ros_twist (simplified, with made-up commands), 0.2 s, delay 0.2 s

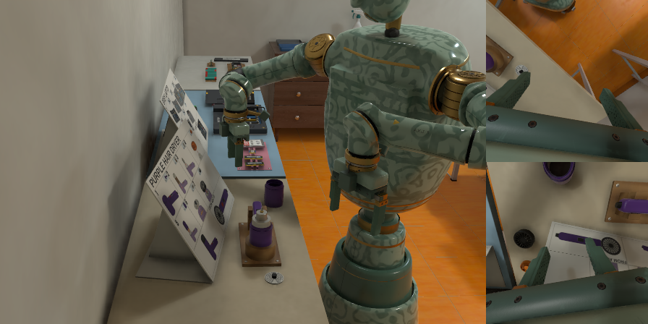R 371 -254 165, 0 0 -100, 27 96 0, 57. L 394 242 223, 0 0 -100, 0 100 0, 110. Base. Camera 1132 879 780, -52 -75 -42, -83 56 2

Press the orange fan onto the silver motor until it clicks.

right_twist: {linear: {x: -0.055, y: -0.219, z: -0.027}, angular: {x: 0.01, y: 0.00, z: 0.12}}
right_gripper: {position: 0.062}
left_twist: {linear: {x: 0.000, y: 0.000, z: 0.000}, angular: {x: 0.00, y: 0.00, z: 0.00}}
left_gripper: {position: 0.110}
cmd_vel: {linear: {x: 0.000, y: 0.000}, angular: {z: 0.00}}
